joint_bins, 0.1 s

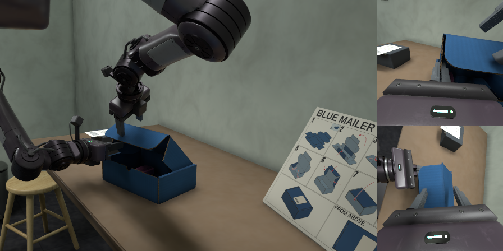R joints 42 46 -82 115 -27 -39 22, 410 -8 190, 40 46 -79, 89 1 45, 66. L joints 9 11 -92 58 84 -13 46, 427 69 106, 100 5 -8, 5 -100 4, 2. Torso joints 938. Base. Camera -241 -774 427, 74 63 -23, 65 -76 4

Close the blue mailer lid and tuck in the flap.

131 125 125 121 130 132 126 155 128 128 128 128 128 128 128 0 128 128 128 128
